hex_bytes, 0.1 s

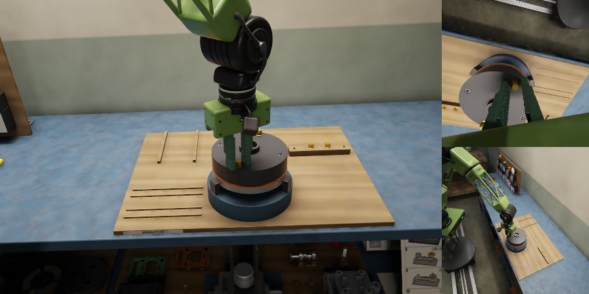R 17 411 613, 0 100 0, -89 0 -46, 22. Base. Camera 538, -2 51 86, 100 4 0

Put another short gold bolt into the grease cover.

8008007B3800800800C8B800800800
